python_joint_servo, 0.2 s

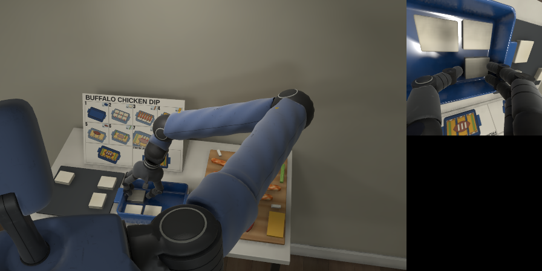R joints 80 50 -108 107 -47 -10 76, 713 -199 47, 14 31 -94, 38 86 34, 50, tips 0 -37 177, 15 36 178, -15 36 178. Torso joints 880. Camera -334 -163 1332, 69 -19 -70, -28 -96 -2
arm.servo_j([1.393, 0.868, -1.881, 1.872, -0.828, -0.172, 1.321])
arm.gripper.move(0.050)
arm.move_thumb(0.000, -0.037, 0.177)
arm.move_index(0.015, 0.036, 0.178)
arm.move_middle(-0.015, 0.036, 0.178)
torso.move(0.880)

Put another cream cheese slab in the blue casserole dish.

arm.servo_j([1.425, 0.883, -1.870, 1.903, -0.862, -0.159, 1.345])
arm.gripper.move(0.051)
